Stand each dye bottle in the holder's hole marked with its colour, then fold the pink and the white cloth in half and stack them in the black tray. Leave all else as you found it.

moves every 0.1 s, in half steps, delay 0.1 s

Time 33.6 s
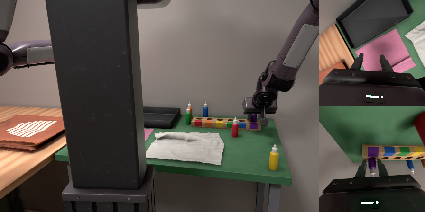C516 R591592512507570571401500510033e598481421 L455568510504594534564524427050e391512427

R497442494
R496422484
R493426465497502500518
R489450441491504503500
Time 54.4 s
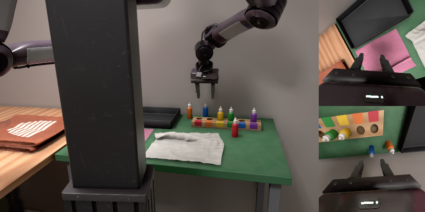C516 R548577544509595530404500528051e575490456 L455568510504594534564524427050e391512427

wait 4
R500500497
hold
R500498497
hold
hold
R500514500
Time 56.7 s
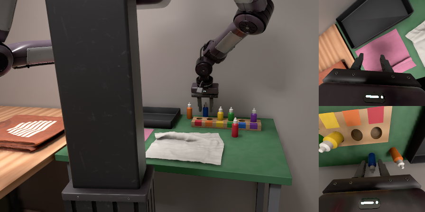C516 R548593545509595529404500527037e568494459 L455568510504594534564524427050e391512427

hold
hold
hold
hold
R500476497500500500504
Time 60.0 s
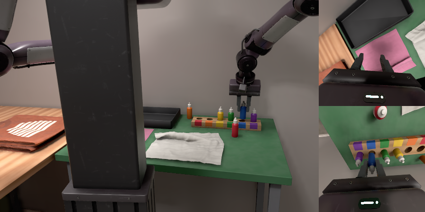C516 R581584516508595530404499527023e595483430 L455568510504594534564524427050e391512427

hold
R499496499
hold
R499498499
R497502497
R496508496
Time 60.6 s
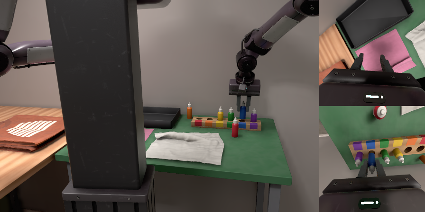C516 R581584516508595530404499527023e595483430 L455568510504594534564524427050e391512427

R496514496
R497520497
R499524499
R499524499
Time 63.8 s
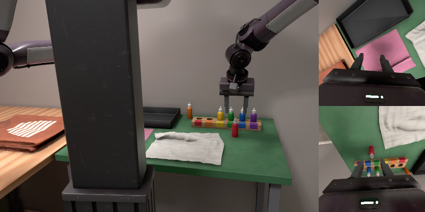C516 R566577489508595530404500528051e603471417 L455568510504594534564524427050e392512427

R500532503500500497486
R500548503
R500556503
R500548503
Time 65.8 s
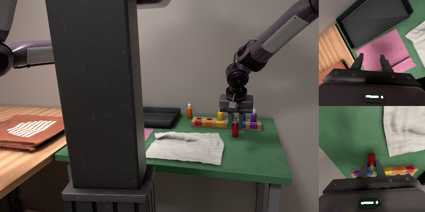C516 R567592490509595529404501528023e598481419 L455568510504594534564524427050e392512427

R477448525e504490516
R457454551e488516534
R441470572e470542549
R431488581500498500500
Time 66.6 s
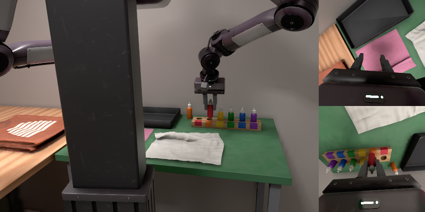C516 R546581517509595529404501527023e587491435 L455568510504594534564524427050e392512427

R461506546
R480516522
R493516507
R497506503
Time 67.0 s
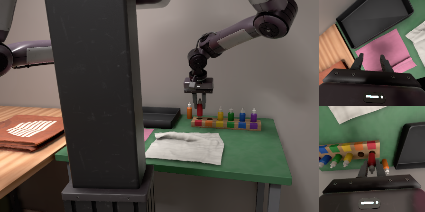C516 R539584526509595529404501527023e578496444 L455568510504594534564524427050e391512427

R499502499501500501500
hold
hold
hold
hold
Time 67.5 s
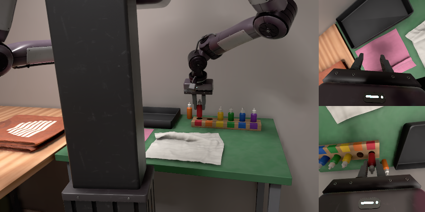C516 R539584527508595530404500527023e577496444 L455568510504594534564524427050e391512427

hold
hold
R500498497
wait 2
R500504500
R501510501
R500516503
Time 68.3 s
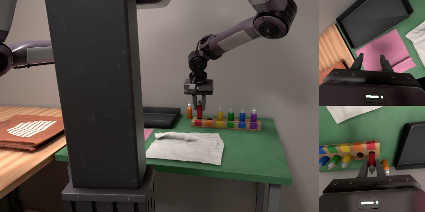C516 R539585527508595530404500527023e577497444 L455568510504594534564524427050e391512427

R500520500
R499524499
R500524497
R500514497
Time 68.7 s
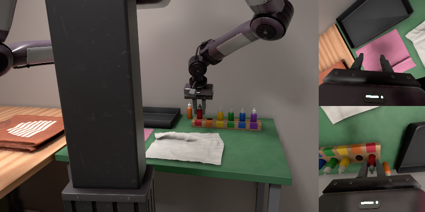C516 R539590527508595530404500527023e576497445 L455568510504594534564524427050e391512427

hold
hold
R500500497500500500510
R500500497500500500509
hold
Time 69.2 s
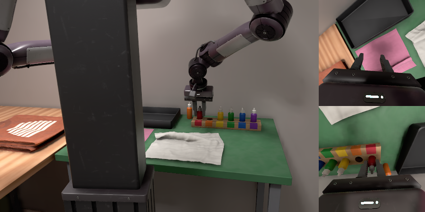C516 R539591527508595530404500527023e575498445 L455568510504594534564524427050e391512427

hold
R499486499
R499468499e508490506
R497448506500500500519
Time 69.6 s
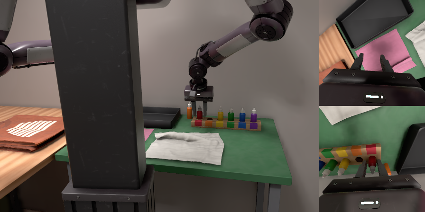C516 R539591527508595530404500527032e575498445 L455568510504594534564524427050e391512427

R493430515500498500500
R487436521500490500500
R486460523500478500500
R484480524499468499500
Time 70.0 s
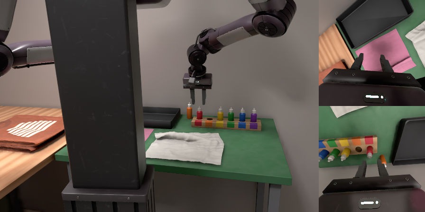C516 R538578530507595531403500524039e577495447 L455568510504594534564524427050e391512427

R484490527499466499500
R483492534500466500500
R481494535500466500500
R480494531500468500500
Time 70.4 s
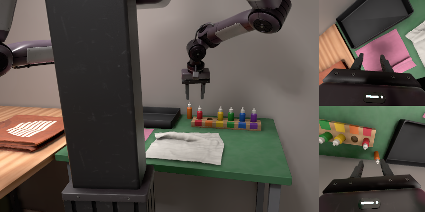C516 R535575537500595531400500499051e576493452 L455568510504594534564524427050e391512427

R484496524500470500500
R489502517500476500500
R494510511500488500500
R496512507
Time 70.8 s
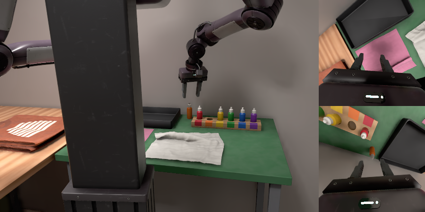C516 R531575543493595530403500477051e573491458 L455568510504594534564524427050e391512427

R496508504
hold
R499500499
hold
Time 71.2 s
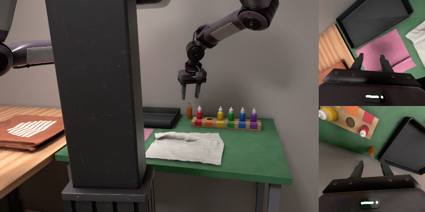C516 R531577544493595529403500476051e571491459 L455568510504594534564524427050e391512427

hold
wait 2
R500514500
R500532503501500501486
R497548503
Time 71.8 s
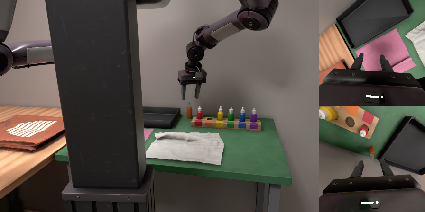C516 R531579545493595529403500476051e570491459 L455568510504594534564524427050e391512427

R497554506
R497546503
R499532501501500499500
R500518500
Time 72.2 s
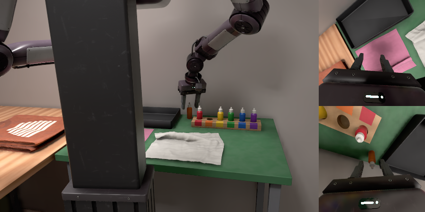C516 R530590546492595530403500476044e565494461 L455568510504594534564524427050e391512427

R500508497
R500502497
hold
hold
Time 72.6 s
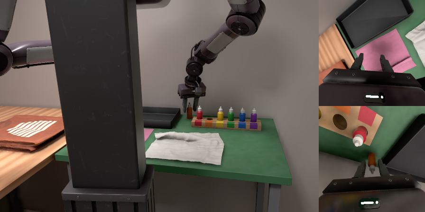C516 R530593546493595530403500476037e563495461 L455568510504594534564524427050e391512427

R500498497500500500479
hold
hold
hold
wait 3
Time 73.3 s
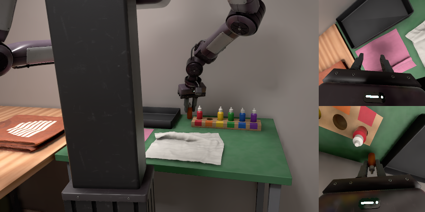C516 R530593546493595530403500476023e563495461 L455568510504594534564524427050e391512427

hold
hold
R499498499500500500504
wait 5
R500478497
R500454497e524484502
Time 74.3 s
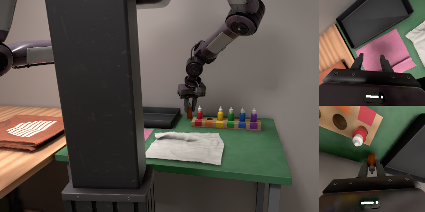C516 R530593546493595530403500476023e563495461 L455568510504594534564524427050e391512427

R504428496
R507414490
R516418479500506500500
R526432469500514500500
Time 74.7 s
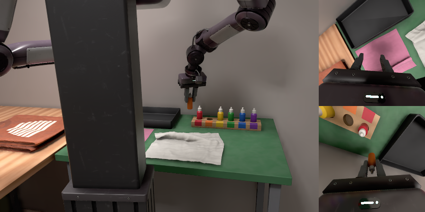C516 R531579546493595530403500476023e571491460 L455568510504594534564524427050e391512427

R531452463500524500500
R531468463500530500500
R534480461499534501500
R536486459499536501500
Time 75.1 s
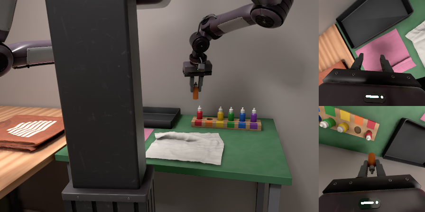C516 R537568538498595531400500492023e579490453 L455568510504594534564524427050e391512427

R533492459500534500500
R530500462500532500500
R530516462500528500500
R530536465500520500500e513500476
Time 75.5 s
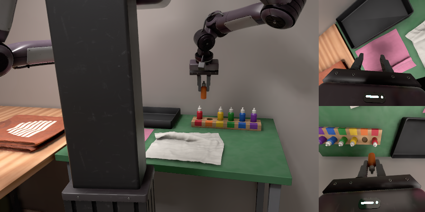C516 R545566530505595531402500518023e583490446 L455568510504594534564524427050e391512427

R520558475500510500500e506502483
R509572486
R501562493
R500540497
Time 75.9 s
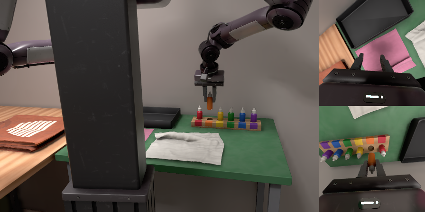C516 R549578525508595530404500528023e584492441 L455568510504594534564524427050e391512427

R500520497
R500508497
hold
R497500497
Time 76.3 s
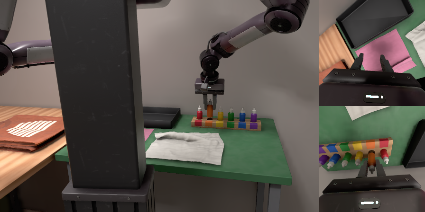C516 R550584525508595530404500528023e583493441 L455568510504594534564524427050e391512427

hold
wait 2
R497502497
R497508497
R499514496
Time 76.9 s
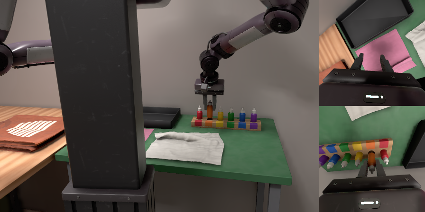C516 R549585525508595530404500528023e583493441 L455568510504594534564524427050e391512427

R499518499
R499524499
R499524499
R500514497
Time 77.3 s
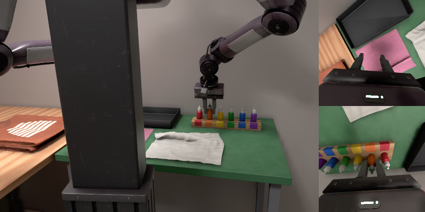C516 R549589524508595530404500528023e581494441 L455568510504594534564524427050e391512427

hold
hold
R499498499500500500510
R499498499500500500509
hold
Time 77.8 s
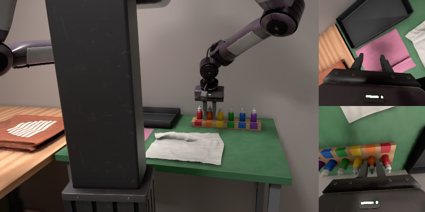C516 R549591524508595530404500528023e581495441 L455568510504594534564524427050e391512427

hold
hold
hold
R499494499
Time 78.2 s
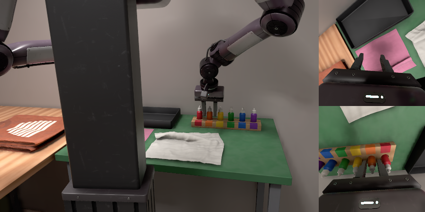C516 R549591524508595530404499528032e581495441 L455568510504594534564524427050e391512427

R499478499
R497456497
R489432491
R479420487500498500519e516484502
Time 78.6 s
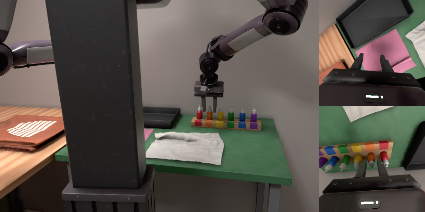C516 R549585524508595530404499528032e582494441 L455568510504594534564524427050e391512427

R466444483499490499500
R459474481497482497500
R462494481494474497500
R469502486493468496500
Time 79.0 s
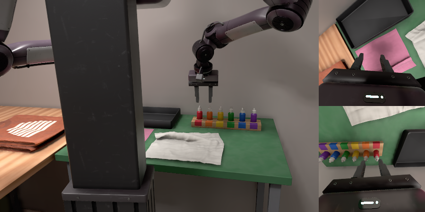C516 R541575521506595529402501518047e584492441 L455568510504594534564524427050e391512427

R462508481493466496500
R451510476493466496500
R444510471493466496500
R442510470493466496500 L497500497
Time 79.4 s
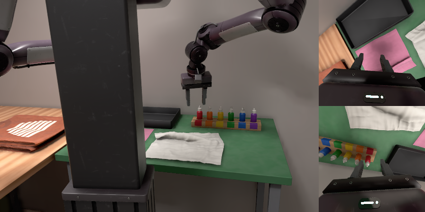C516 R532577517502597525400504492051e582493443 L455568510504594534564524427050e391512427

R444512468493466496500 L493504496499506501500
R444512471494464497500 L489510494494514503500
R445512473494464497500 L482516493493522504500
R446512471493466496500 L476522490491526506500
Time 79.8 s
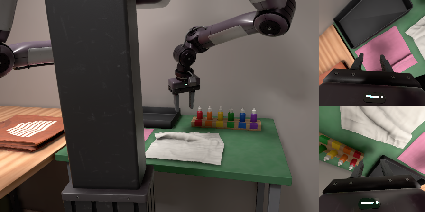C516 R520580510499598521406506465051e578495446 L453569510505595531558523422050e393513426

R445512470493466496500 L473526487490530507500
R445510470493466496500e470506527 L470526487490532507500
R445512470493466496500 L470524487490530507500
R444512471494466497500 L472524488490530507500
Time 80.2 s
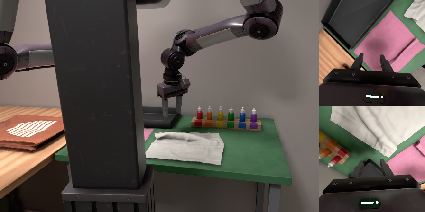C516 R508582504498599515419507442051e572497451 L447575507506597523537519409050e395514424

R445512470494466497500 L472524488489532506500
R448512470493466496500 L472524488489532506500
R445510470493466496500 L472526488490532507500
R446510471493466496500 L469524488490532507500
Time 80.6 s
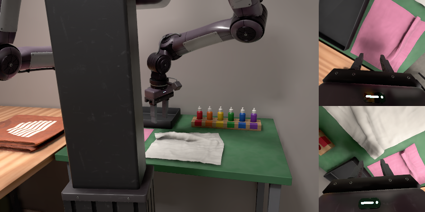C516 R496586498497600509437505422051e564499455 L441581505506599513513513402050e397514427

R446512471493466496500 L470524487490532507500
R446512471494466497500 L472524488490530507500
R449510471494468497500 L473524487490528507500
R456508473494470497500 L476520490491526506500
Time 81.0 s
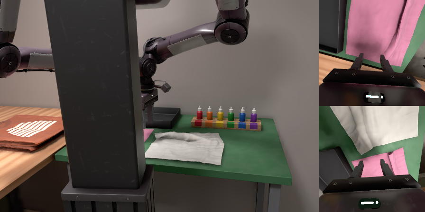C516 R484588492499600503459502409051e553500460 L435587503503600505489505401050e394513431

R469506480496476499500 L483514491493522504500
R482504487497484497500 L492508494496514504500
R490502493 L496504496499506501500
R494500494 L499500496500502500500
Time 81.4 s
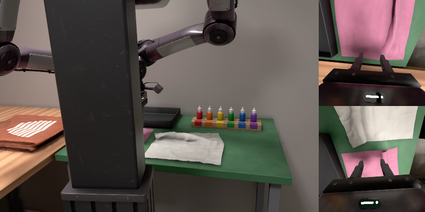C516 R477590489501600500474500403051e545501462 L431590502500600500475500403050e392512435

L500500497
hold
hold
hold
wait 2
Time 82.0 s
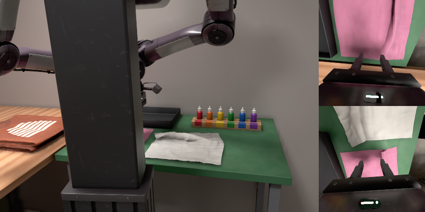C516 R477590489501600500474500403051e544501462 L431590502500600500475500403050e392512435

hold
L503496497
R503500497
hold
R503498497
hold
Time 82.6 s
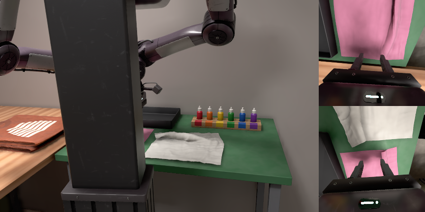C516 R477590489501600500474500403051e544501462 L431590502500600500475500403050e392512435

R501502499499500501495 L501502499
R501520499 L500520500
R501536499501500501500 L496538501
R501542496 L493544504500502500500
R501538496 L493538504
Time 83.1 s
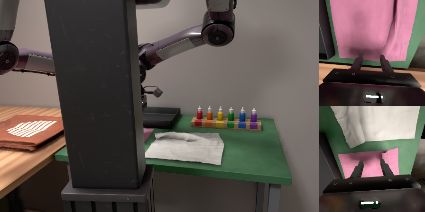C516 R477594489500600500474500403051e544502461 L431594502500600500475500403050e391511436

R500528497 L497526500
R501516499 L501516499
hold
L503502497
